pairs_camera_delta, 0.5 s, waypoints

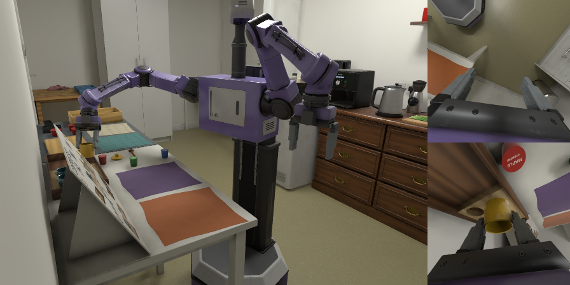R -519 12 1225, 7 94 -32, 99 -3 14, 54. L 265 19 821, -1 95 31, 75 21 -63, 94. Base. Camera 503, 1 -95 -31

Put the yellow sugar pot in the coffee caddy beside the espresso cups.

R: position x=-67 y=+44 z=-67 rotation rx=-3.0 ry=+13.8 rz=+3.9 grip=-10 | L: position x=+0 y=+0 z=+0 rotation rx=+0.1 ry=+0.0 rz=+0.0
